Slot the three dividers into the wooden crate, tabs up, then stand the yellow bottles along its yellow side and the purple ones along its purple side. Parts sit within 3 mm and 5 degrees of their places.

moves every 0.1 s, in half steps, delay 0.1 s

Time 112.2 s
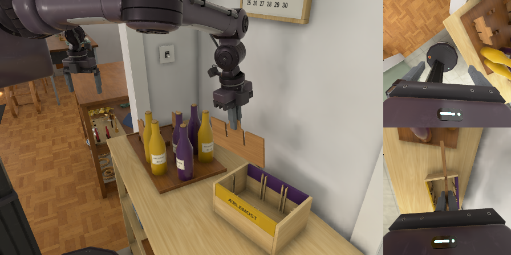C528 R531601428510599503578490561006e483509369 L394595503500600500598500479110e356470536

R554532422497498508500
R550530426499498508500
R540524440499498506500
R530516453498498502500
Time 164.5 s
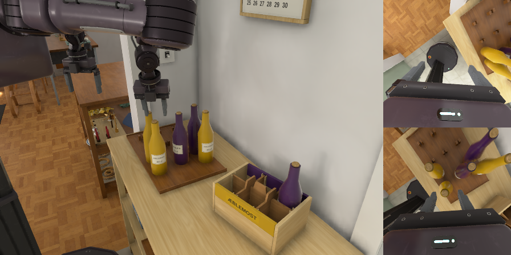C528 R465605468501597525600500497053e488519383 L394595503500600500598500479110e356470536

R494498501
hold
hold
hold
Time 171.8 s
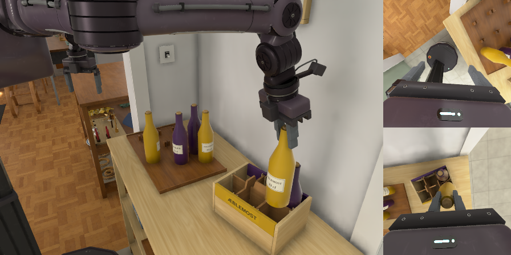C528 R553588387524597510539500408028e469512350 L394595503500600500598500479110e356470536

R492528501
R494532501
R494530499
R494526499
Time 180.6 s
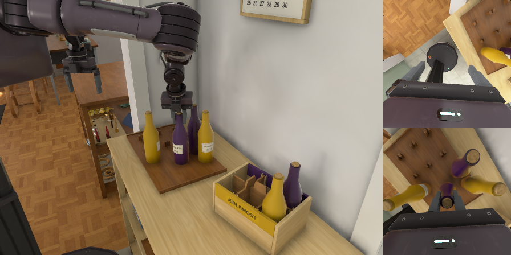C528 R485622485503597525600500491028e490525399 L394595503500600500598500479110e356470536

R500464498
R505442495502502498500
R512430482502504498500
R531436463500510500500
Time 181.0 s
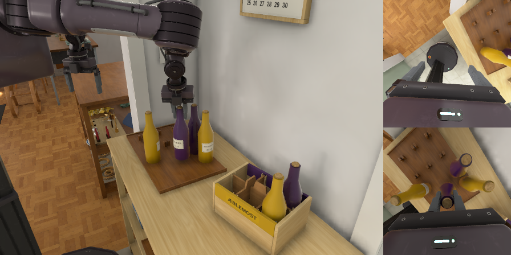C528 R486614484503597525599499490028e490523397 L394595503500600500598500479110e356470536

R549448447500516500500
R564456435500520500500
R569456430502524500500
R569458428500526498500
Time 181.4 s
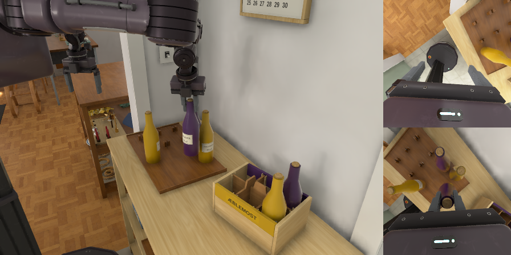C528 R498604472506597525597500477028e489518385 L394595503500600500598500479110e356470536

R567458428500526498500
R567456430500528498500
R567456430500530500500
R567456428500530500500
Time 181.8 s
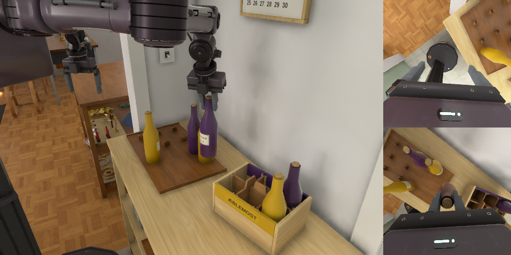C528 R514595456511597523590500457028e484515372 L394595503500600500598500479110e356470536

R569460428500528498500
R570468426500530498500
R570480424500530500500
R570488424502530500500
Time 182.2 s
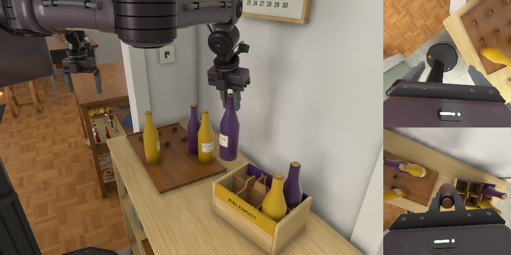C528 R530589440516597520578500438028e480514364 L394595503500600500598500479110e356470536

R570492424500528498500
R568492424500526498500
R565494428500524500500
R554494440500518500500
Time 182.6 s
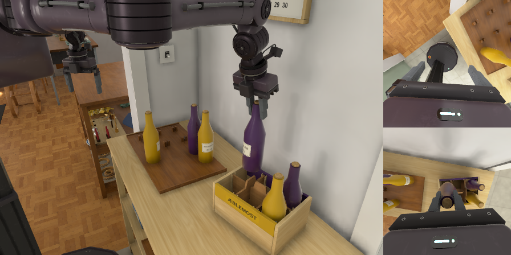C528 R546588423520597517564500423028e478513361 L394595503500600500598500479110e356470536

R538494456500514498500
R524494470500508498500
R512492482500504500500
R503492494500502500500
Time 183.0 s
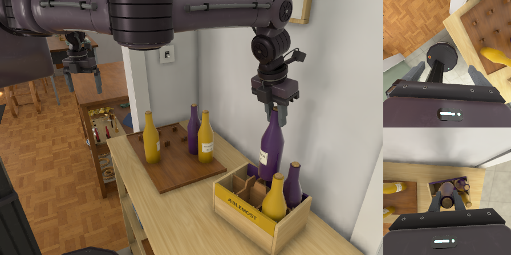C528 R555589414521597515557500418028e479513362 L394595503500600500598500479110e356470536

hold
hold
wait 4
R494492501
hold
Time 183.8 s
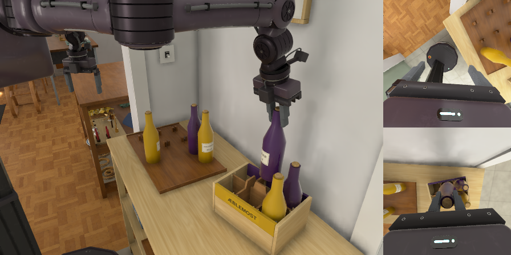C528 R555588414521597514556500417028e479514362 L394595503500600500598500479110e356470536

R494492499
hold
hold
R494506501
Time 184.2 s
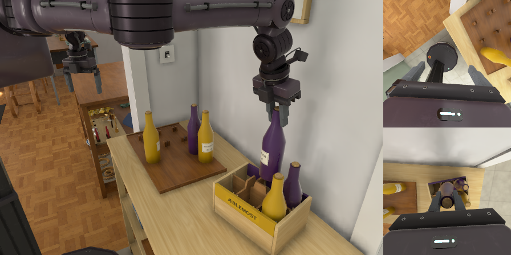C528 R555588414521597514556500417028e479514362 L394595503500600500598500479110e356470536

R492518499498500500500
R492528499
R494532499
R496530501
